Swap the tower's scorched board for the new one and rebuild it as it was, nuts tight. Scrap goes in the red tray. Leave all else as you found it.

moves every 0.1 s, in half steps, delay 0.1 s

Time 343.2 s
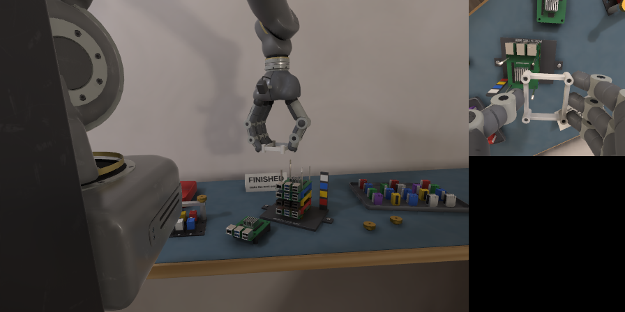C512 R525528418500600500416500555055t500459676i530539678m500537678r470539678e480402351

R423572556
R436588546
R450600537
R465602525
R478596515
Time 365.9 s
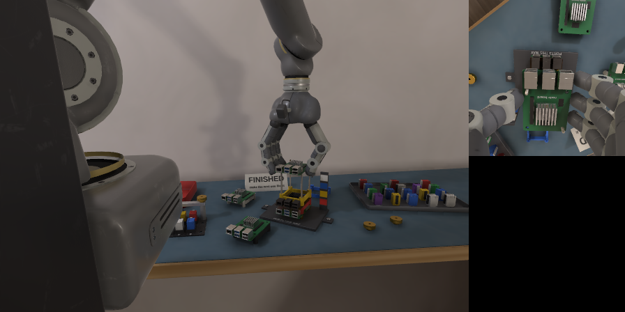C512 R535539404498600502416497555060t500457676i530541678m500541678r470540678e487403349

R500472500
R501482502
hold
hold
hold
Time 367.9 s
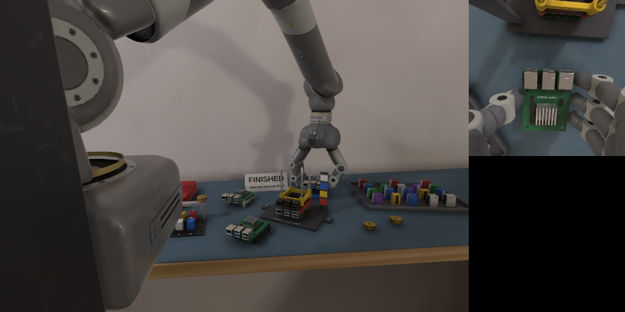C512 R559562436496600500416497554060t500457676i530541678m500541678r470540678e510435376

R499518498
hold
hold
hold
hold
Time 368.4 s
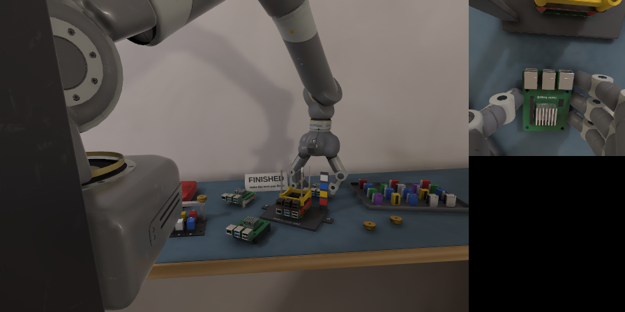C512 R559567435496600501416497554060t500457676i530541678m500541678r470541678e511437376

R500502500t500504500i500498500m500498500r500498500
Rt500499500i500499500m500499500r500499500
Rt500498500i500502500m500502500r500502500
R500500500t500497500i500503500m500503500r500503500
R500490500t500497500i500505500m500505500r500505500
R500474500t500493500i500507500m500507500r500507500
R498452501t500494500
R497436499
R493414492499500498500
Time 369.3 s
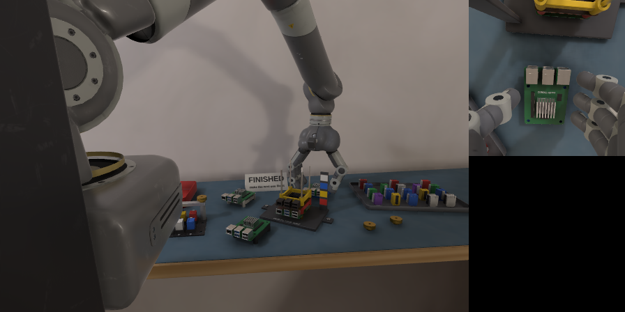C512 R559561435496600501416497554073t500451676i530548678m500547678r470547678e509434375

R486398482
R474394467499502498500
R461402451
R446422433497502499500
R437448421
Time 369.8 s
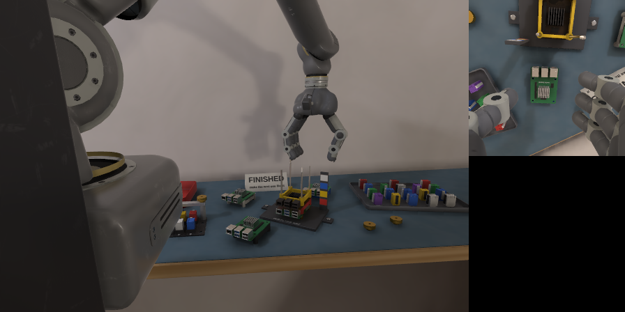C512 R554535428499600501416498554076t500449676i530549678m500549678r470548678e498416363

R433486417497500499500
R437522421
R459550450
R484566481498502501500
R499574496
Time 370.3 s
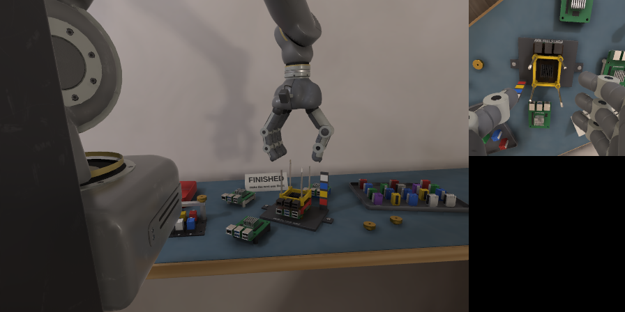C512 R538534409500600500416500554076t500449676i530549678m500549678r470548678e487404351

R500572500
R499568498
R499564498
R500548500e514520525
R500530500
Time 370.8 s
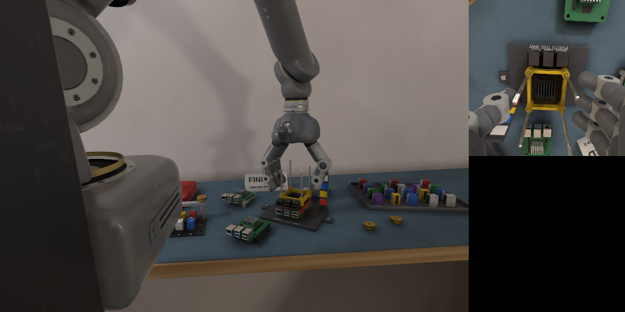C512 R538553408500600499417500555076t500449676i530549678m500549678r470548678e494411359

R498512501
R500502500
hold
hold
R500502500t500504500i500496500m500496500r500496500
Rt500512500i500488500m500488500r500488500
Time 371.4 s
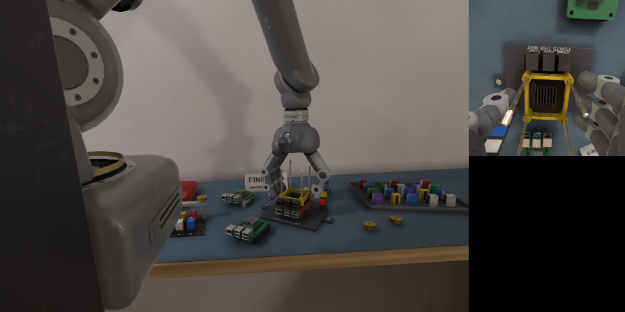C512 R538557408500600500417500555076t500449676i530549678m500549678r470549678e495413361

R501502502t500512500
Rt500507500i500494500m500494500r500494500
R498500501r500499500
R500498500t500505499i500498500m500499500r500498500
R500490500t500509498i500496499m500497499r500496499
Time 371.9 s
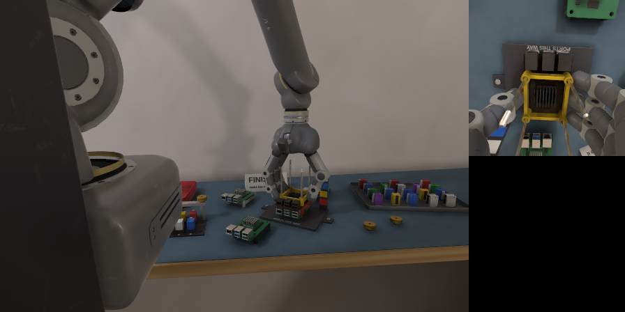C512 R538558408500600500417500555058t500458676i530540678m500539678r470540678e495413361

R500478500
R499462498t500510498i500493499m500495499r500493499
R499450498
R500444500
R501446502m500496500
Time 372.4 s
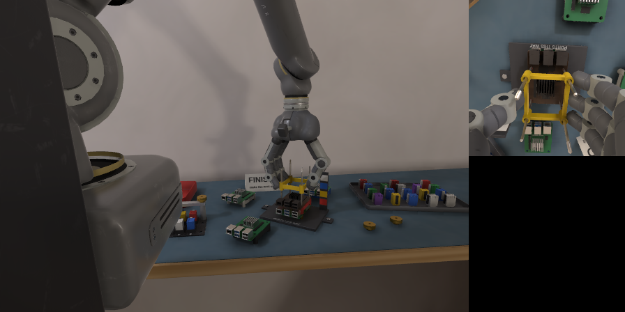C512 R538548408500600500417500555055t500459675i530539678m500538677r470539678e492409358

R501454502
R500462500
R500470500
R500474500
R500470500
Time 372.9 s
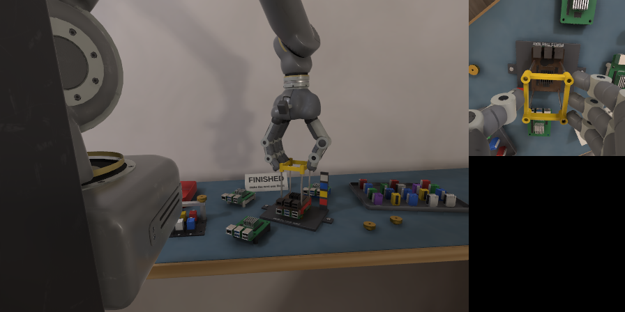C512 R538537408500600500416500555055t500459675i530539678m500537678r470539678e487405352

R501462502
R505452507
R514450518
R539472549
R560502577
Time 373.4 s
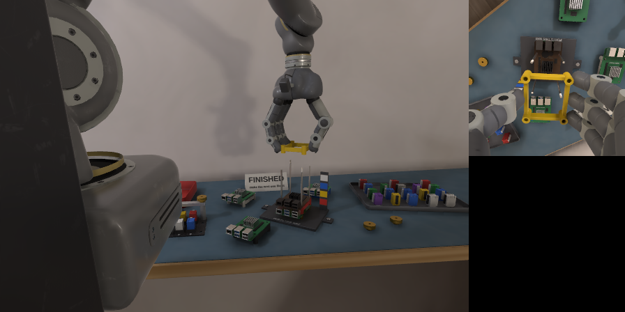C512 R540525412500600500416500555055t500459675i530539678m500537678r470539678e485402349

R568538587
R564562582500498500500
R555580571502498499500
R548594563
R535602546
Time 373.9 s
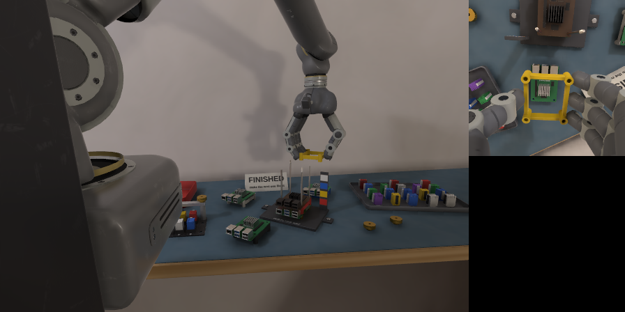C512 R557540433499600499416500554055t500459675i530539678m500537678r470539678e500420367

R523600532
R512580515
R504556505
R502534499
R502520499
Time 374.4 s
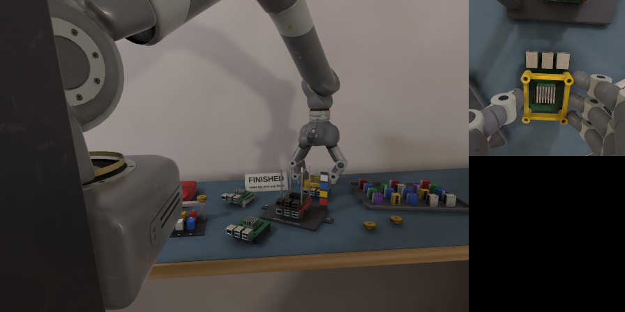C512 R561561439499600499416500554055t500459675i530539678m500537678r470539678e509436377

R500510500
hold
hold
hold
Rt500507499i500495499m500497499r500495499
R499502498t500502500i500498500m500499500r500498500
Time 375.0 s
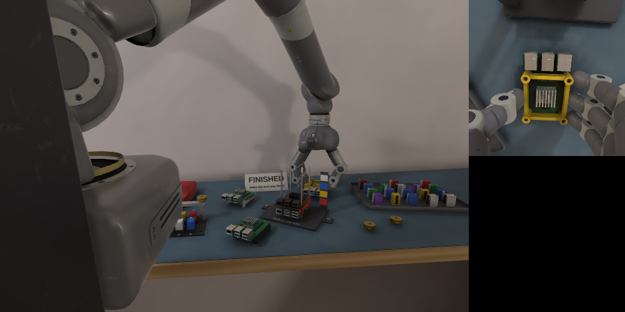C512 R562563439500600500416500554055t500459675i530539678m500537678r470539678e509437378

Rt500499500i500501500m500501500r500501500
R500498500t500498500i500502500m500502500r500502500
R500488500t500497500i500504500m500504500r500504500
R500474500t500496500i500505500m500505500r500505500
R499456498t500492500i500508500m500510500r500508500
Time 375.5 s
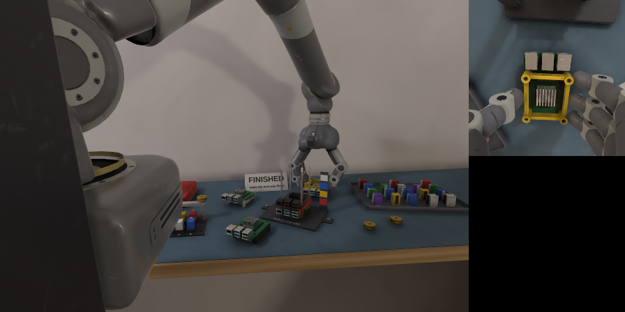C512 R562561439500600500416500554060t500457676i530542678m500540678r470542678e509437378

R498442494
R490420485
R478406472501500502500
R465406454
R452416437
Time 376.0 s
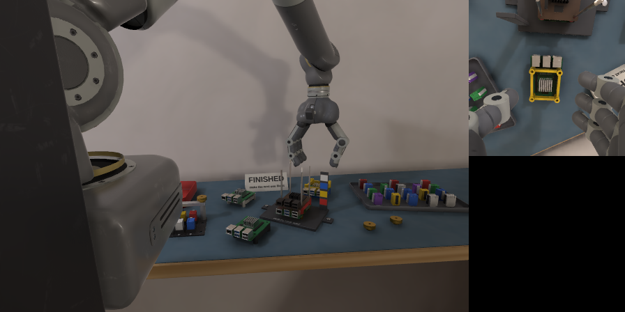C512 R558541435500600501416499554076t500450676i530549678m500549678r470549678e504425371

R443432426499502503500
R438450417500502504500
R433474410
R433498410499500503500
R446530433499500503500
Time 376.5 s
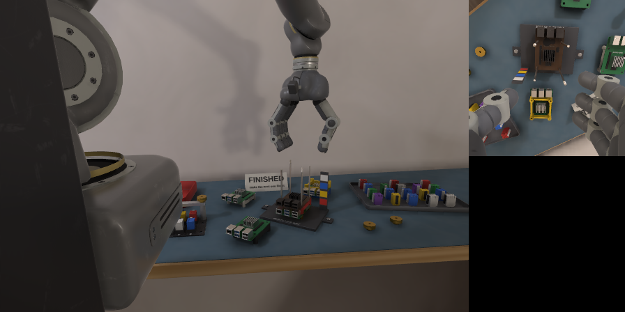C512 R542527412499600502416498555076t500450676i530549678m500549678r470549678e489405352

R469558459499500503500
R486572482
R496572495
R498570501
R500570500
